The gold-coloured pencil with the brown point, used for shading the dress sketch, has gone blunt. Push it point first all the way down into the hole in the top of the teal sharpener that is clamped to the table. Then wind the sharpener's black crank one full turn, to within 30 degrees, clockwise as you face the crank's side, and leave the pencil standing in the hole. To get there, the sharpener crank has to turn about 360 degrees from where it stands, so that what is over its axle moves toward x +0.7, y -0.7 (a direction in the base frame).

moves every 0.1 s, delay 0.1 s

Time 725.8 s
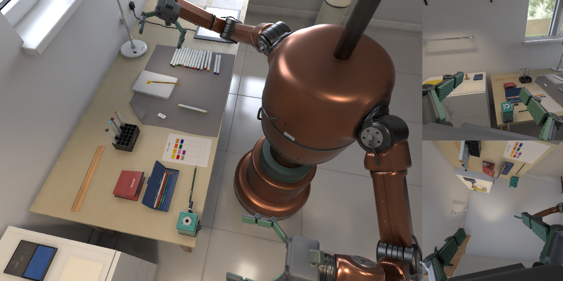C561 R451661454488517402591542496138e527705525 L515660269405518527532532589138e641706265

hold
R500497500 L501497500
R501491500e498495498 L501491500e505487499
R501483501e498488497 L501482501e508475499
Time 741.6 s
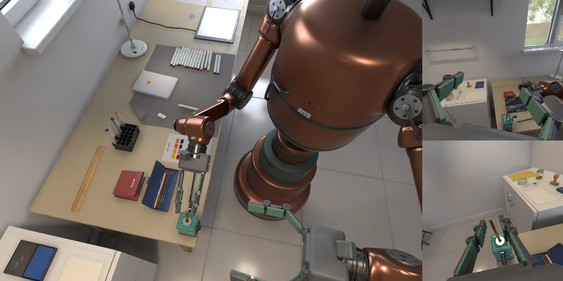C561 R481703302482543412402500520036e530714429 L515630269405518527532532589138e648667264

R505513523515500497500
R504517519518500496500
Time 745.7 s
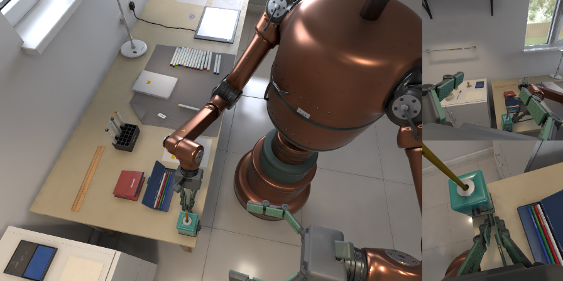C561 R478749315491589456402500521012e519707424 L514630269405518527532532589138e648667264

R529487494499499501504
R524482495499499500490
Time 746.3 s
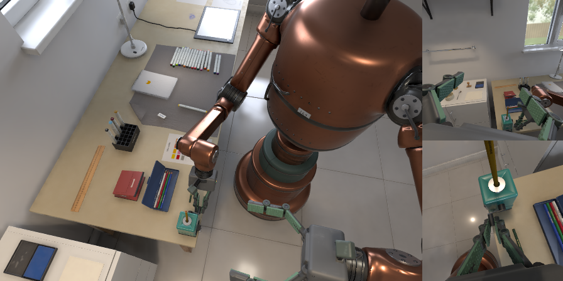C561 R491743313491589456402500520012e524708422 L515630269405518527532532589138e648667264

R496471500
R490474502 L501500501
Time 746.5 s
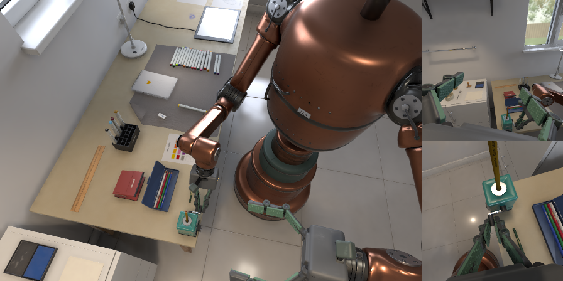C561 R491738313491589456402500521012e523707421 L515630269405518527532532589138e648667264

R484477503
R481482504
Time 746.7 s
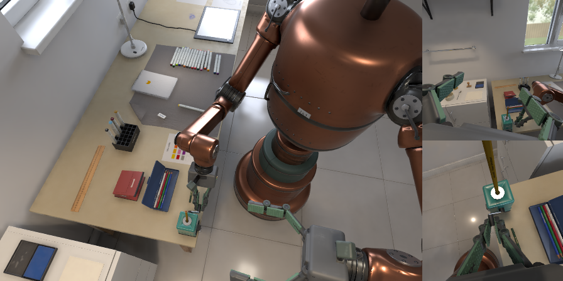C561 R490735313491590456402500521012e521706420 L515630269405518527532532589138e648667264

R479489504
R483494503
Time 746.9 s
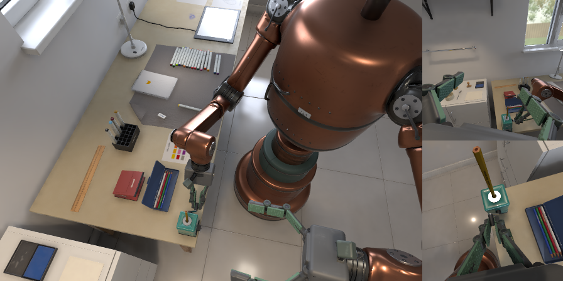C561 R487731314492589456402501520012e519705420 L515630269405518527532532589138e648667264

R488498502
hold
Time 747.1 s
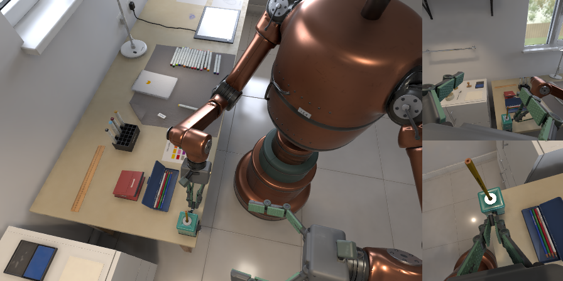C561 R484729314492589456402501520012e517704420 L515630269405518527532532589138e648667264

hold
hold
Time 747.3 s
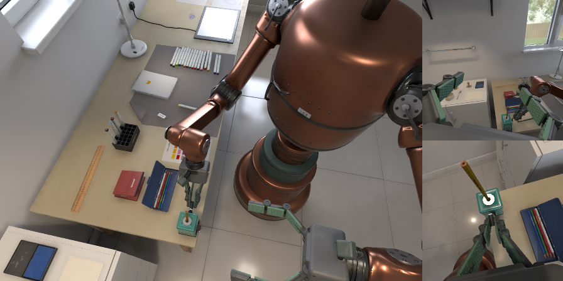C561 R483729314492589456402501520012e517704420 L515630269405518527532532589138e648667264

R497500500500500501500
R497500500500500501533
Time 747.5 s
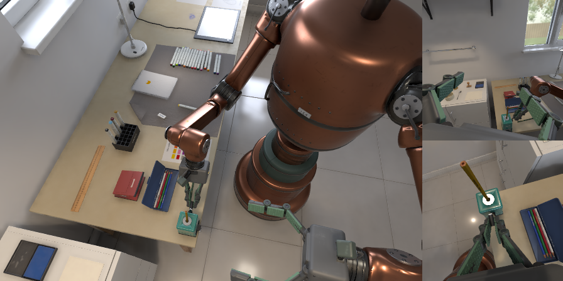C561 R483729314492589456402501520012e517704420 L515630269405518527532532589138e648667264

R498500500
R500500500
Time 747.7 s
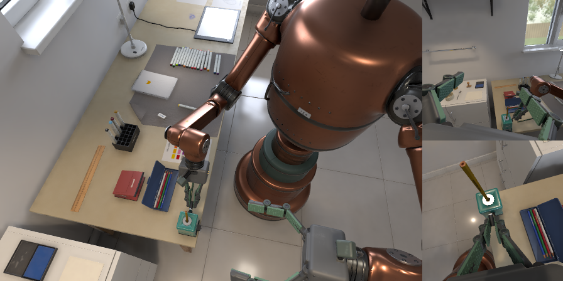C561 R483729314491589456402500520014e517703420 L515630269405518527532532589138e648667264

R502500501
R503496502
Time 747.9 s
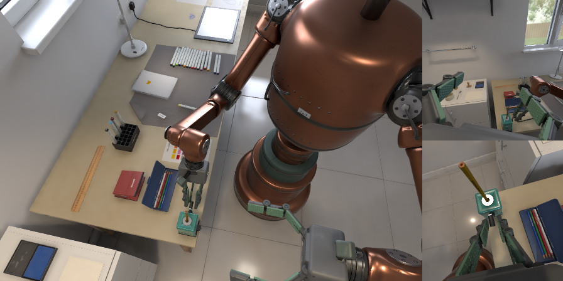C561 R483729314491589456402500520029e517703420 L515630269405518527532532589138e648667264

R502492504
R502485509
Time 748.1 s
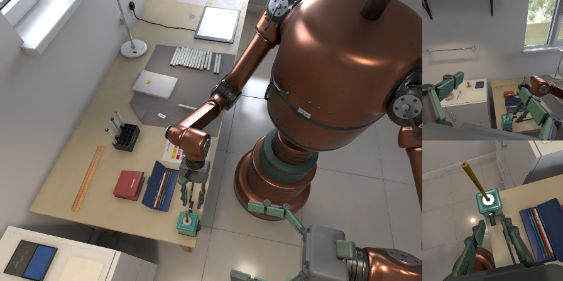C561 R483728315491589455402500520045e517704420 L515630269405518527532532589138e648667264

R503476516
R505469525
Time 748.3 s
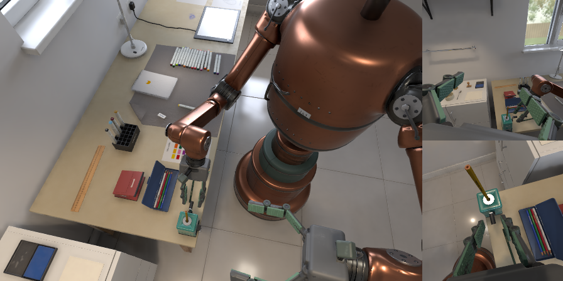C561 R484726316491589455402500520045e516704421 L515630269405518527532532589138e648667264

R507465533
R508465538
